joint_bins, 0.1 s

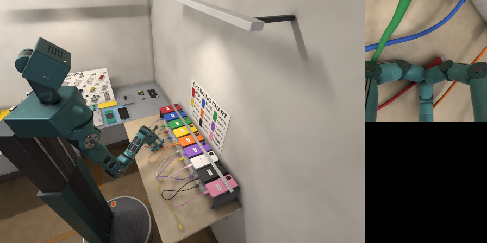R joints -54 7 109 17 -87 107, 343 329 3, 45 2 -89, 48 -85 23, 1, tips 0 -10 136, 6 3 134, -9 5 136. Torso joints 689. Base. Camera 445 -524 1016, 5 74 -67, 100 -4 3

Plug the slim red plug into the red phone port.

128 128 131 128 125 129 0 128 130 126 125 126 126 131 126 126 128 128 128 128
